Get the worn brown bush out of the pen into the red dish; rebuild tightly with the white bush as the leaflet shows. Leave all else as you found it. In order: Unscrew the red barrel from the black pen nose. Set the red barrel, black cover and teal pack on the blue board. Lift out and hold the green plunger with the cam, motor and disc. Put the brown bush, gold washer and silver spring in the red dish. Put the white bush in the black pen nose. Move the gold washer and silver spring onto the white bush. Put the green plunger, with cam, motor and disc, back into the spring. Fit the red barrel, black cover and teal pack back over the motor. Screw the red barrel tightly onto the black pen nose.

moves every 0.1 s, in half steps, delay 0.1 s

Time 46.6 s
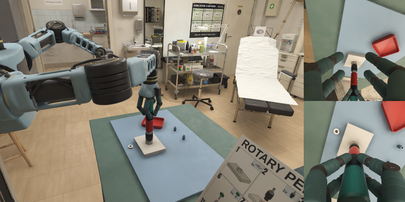C524 R500593421500600500567500574008t519488631i519512630m481512631r481487631e478535347 L461596465533587463575500566036t519526631i519474631m481474631r481526631e375525513

R497418499
R497418499
R497424499e490466512
R499436498m500498499
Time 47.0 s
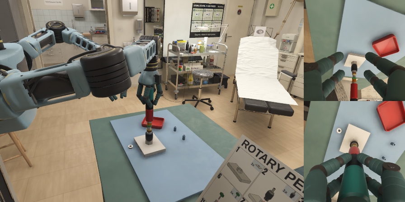C524 R500579421500600500567500574008t519488631i519512630m481512631r481487631e476529348 L461596465533587463575500566036t519526631i519474631m481474631r481526631e375525513

R499454498
R498472496
R496486497
hold
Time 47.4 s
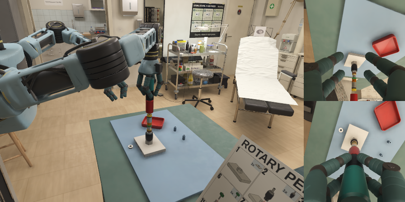C524 R500571421500600500568500574008t519488631i519512630m481512631r481487631e475526349 L461596465533587463575500566036t519526631i519474631m481474631r481526631e375525513

R497498499
hold
hold
R499498485500504500500
R501498468500510500500
